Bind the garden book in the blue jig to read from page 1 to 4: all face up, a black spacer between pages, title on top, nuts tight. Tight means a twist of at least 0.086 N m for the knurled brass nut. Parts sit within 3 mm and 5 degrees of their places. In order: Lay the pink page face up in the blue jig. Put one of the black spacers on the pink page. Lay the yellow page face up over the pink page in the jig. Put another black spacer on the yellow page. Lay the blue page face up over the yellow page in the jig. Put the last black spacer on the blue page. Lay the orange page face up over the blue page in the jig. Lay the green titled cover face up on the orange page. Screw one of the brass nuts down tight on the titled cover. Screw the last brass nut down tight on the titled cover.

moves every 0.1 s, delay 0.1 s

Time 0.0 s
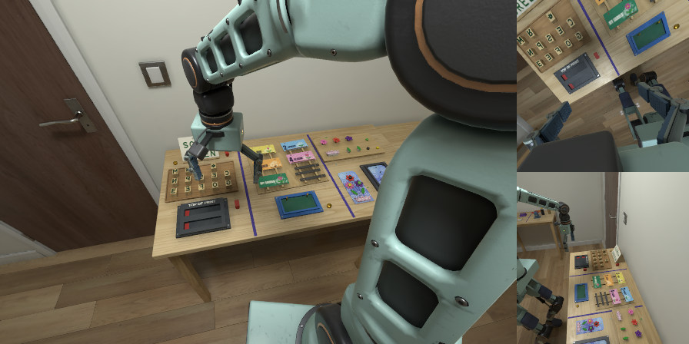C548 R476606337500600501600500492138e524502271

hold
B503502504
B511509515
B522518528
B531525540
B537530548
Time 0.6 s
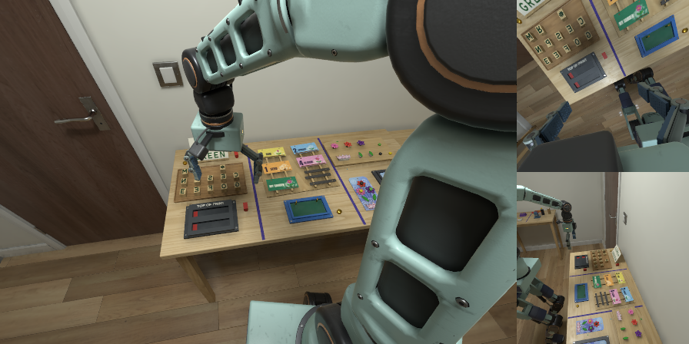C548 R476606337500600501600501492138e524502271

B539532551
B538531549
B533527543
B524520533
B514512519
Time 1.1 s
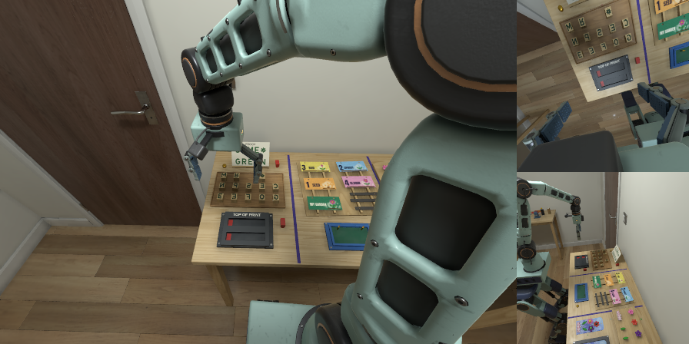C548 R476606337500600500600500492138e524502271

hold
hold
hold
hold
hold
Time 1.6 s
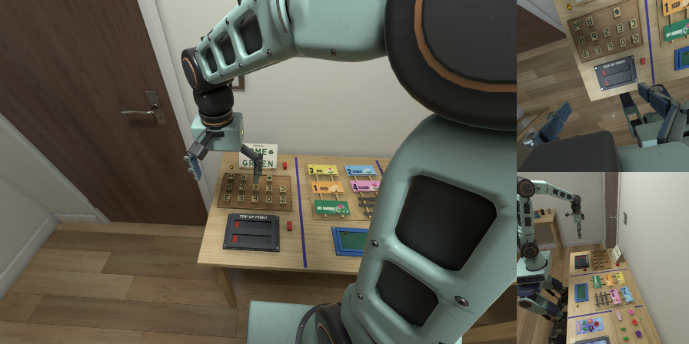C548 R476606337500600501600500492138e524502271

hold
R507502502
R515505505
R527509510
R537512513
R545515516500499500500
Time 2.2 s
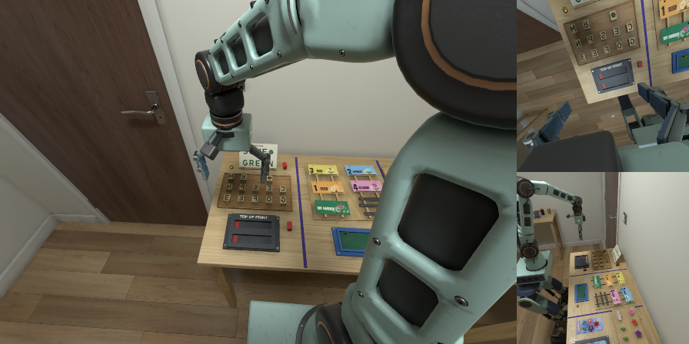C548 R485609340500600500600500492138e526502271

R548516517
R549516517
R549516518
R550516518
R549516518500499500500
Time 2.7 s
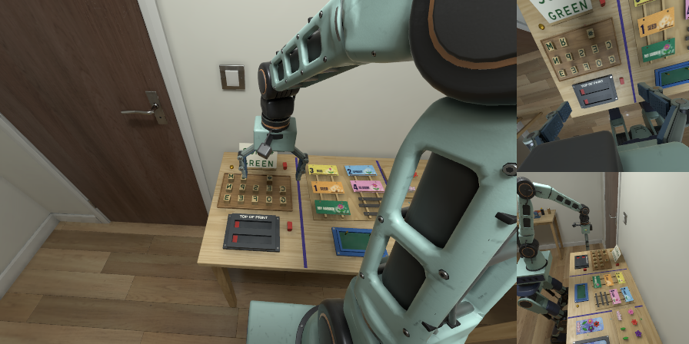C548 R511618350499600500600501493138e531503277

R549516517
R549516517
R549516518
R550516518
R549516518501499499500
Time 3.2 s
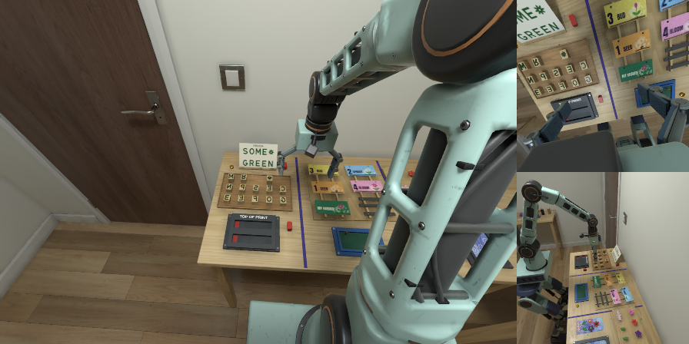C548 R541627360499600500600501494138e539508288

R548515517
R549516518
R550516518
R549516518500499500500
R549516518
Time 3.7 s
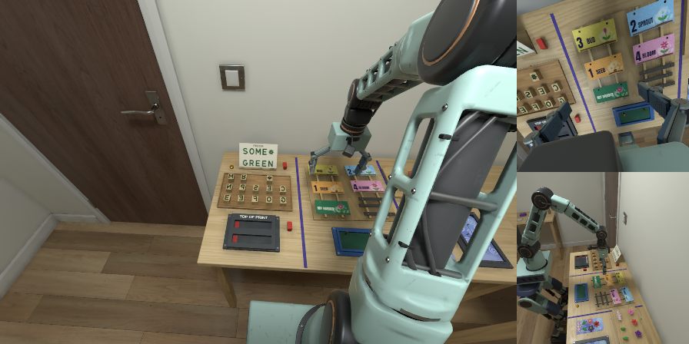C548 R566635369499600500600501496138e550516300

R549516518
R548517517501500499500
R547519517
R545523517501499499500
R539529515
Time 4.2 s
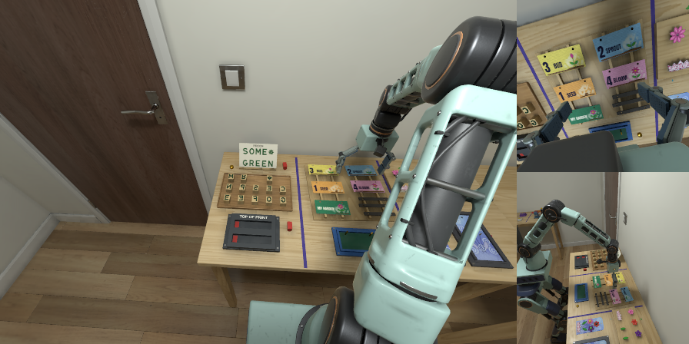C548 R592645378499600499600501497138e564531311

R530532511
R516527506
R506519502
R500509501
hold
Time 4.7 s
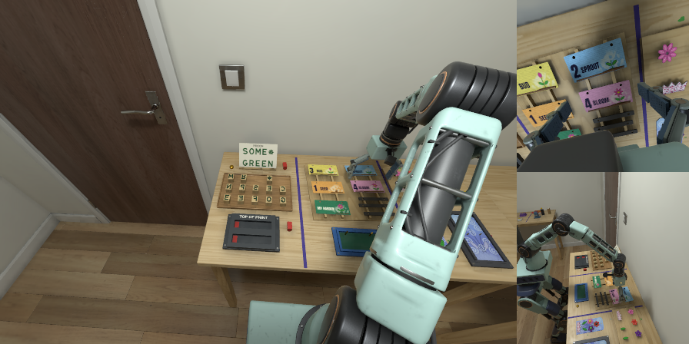C548 R604659382500600500600500498138e570541316

hold
hold
R500503499500500500497
R501506499500500500494
R502510499
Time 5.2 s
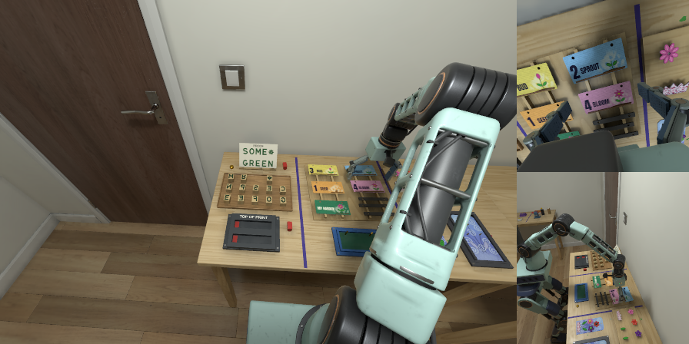C548 R603660382500600500600500498135e570541316

R502511500
R501510500
R501507500
R500504500
hold
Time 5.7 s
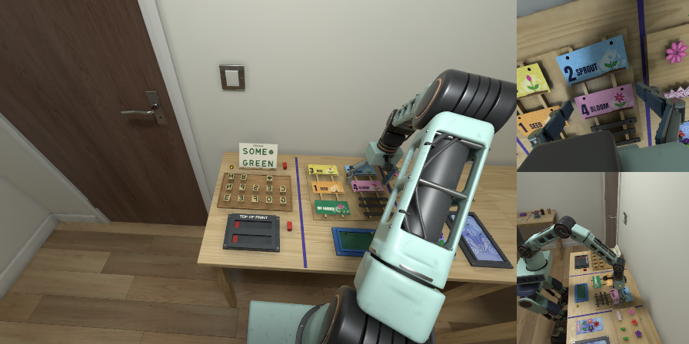C548 R604664382500600500600500498132e571544318

hold
R500500500500500500482
hold
hold
hold
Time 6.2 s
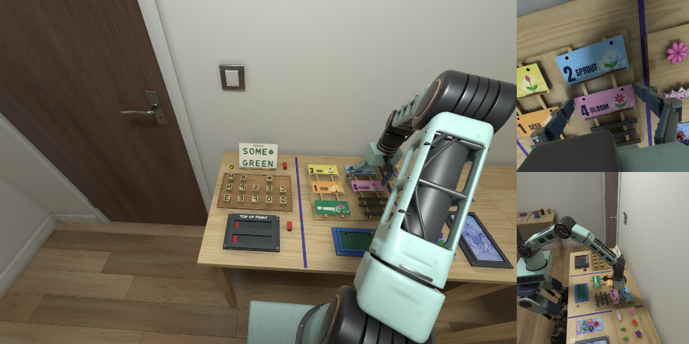C548 R604665382500600500600500498120e571544318

hold
hold
R500499500500500500494
R500493500
R499486498
R495480489
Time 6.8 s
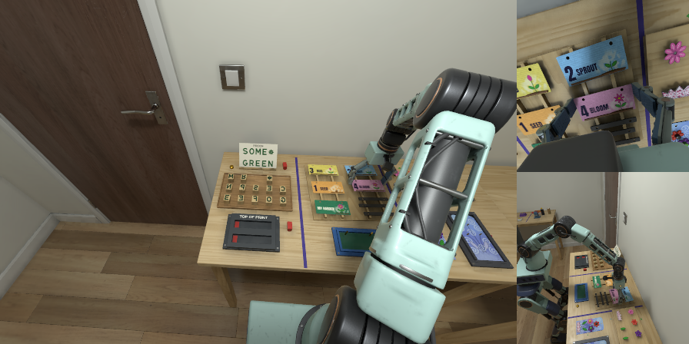C548 R604661381500600500600500498119e571542316

R490478478
R485485465
R481495456499501501500
R479500452
R479500451499501500500
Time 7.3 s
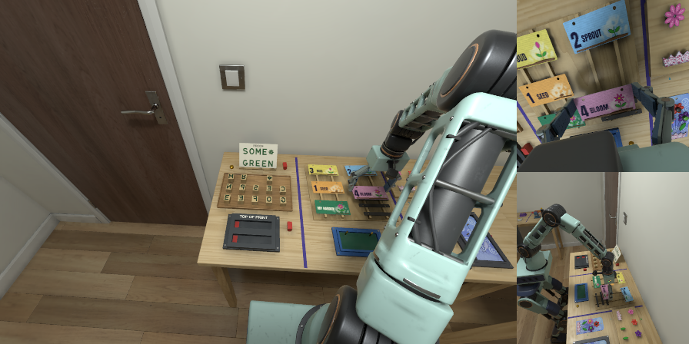C548 R596655362500600501600500497119e566526305

R478501450
R479500452499501500500
R480500453499501501500
R480501454499501501500
R483502461
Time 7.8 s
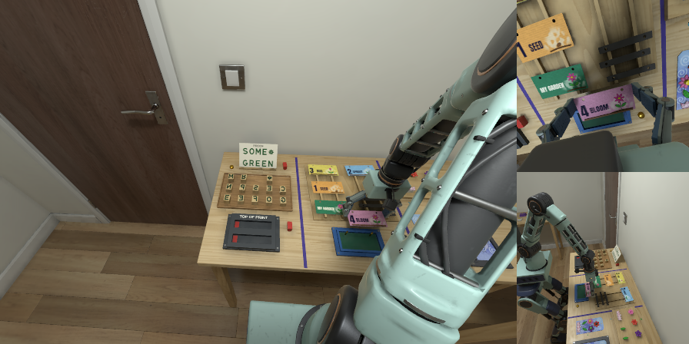C548 R583656334500600501600500495119e559514292

R487502471499501500500
R492505481
R495507489
R498506495
hold
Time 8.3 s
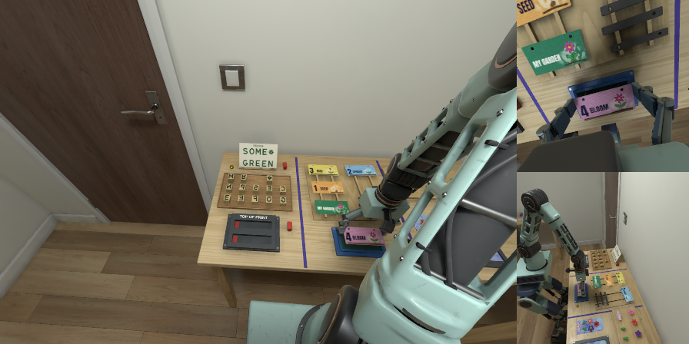C548 R580658326500600500600500494119e557512289

hold
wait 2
R499502500500501500500
R499504499
R500504499
R500504500
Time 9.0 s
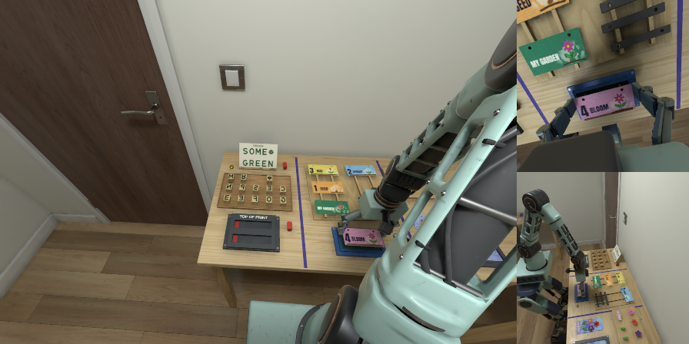C548 R580660326500600500600500493119e558512290

R500504500
R500505500
R500505500
R500504500
R500504500
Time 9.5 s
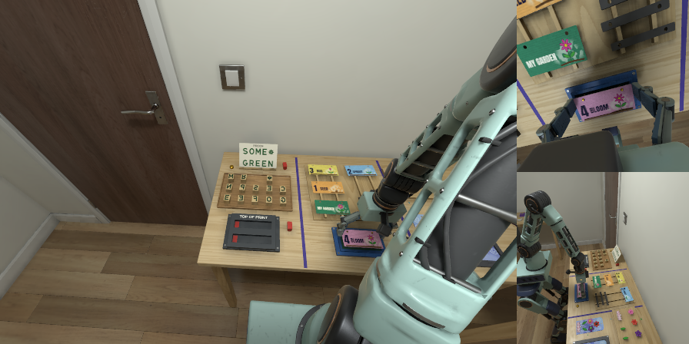C548 R580662326500600500600500493119e559514291

R500505500
R500505500
R500503500
R500501500
hold
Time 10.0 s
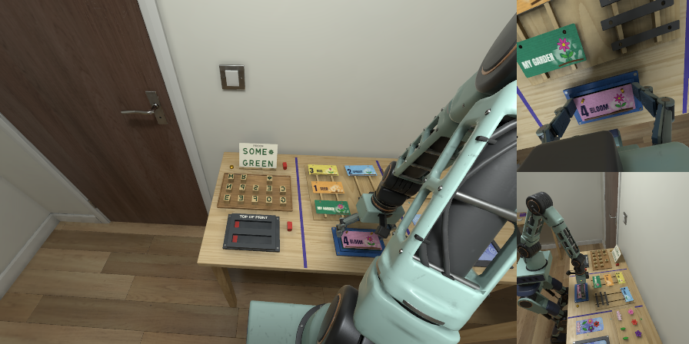C548 R580664326500600500600500493119e560515293

hold
R500500500500500500510
R500499500
R500494500
R502487502
R511482509500499500500
R522481518500499500496
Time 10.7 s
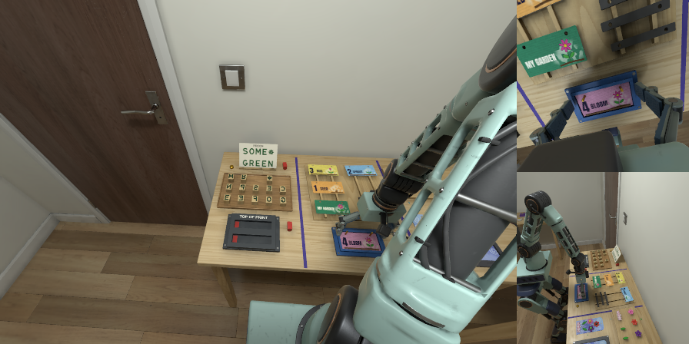C548 R582659328500600500600500494129e559513290

R532489527500499500500
R538499531500498500493
R539503532500497500500
R535503528
R525504520501499500500
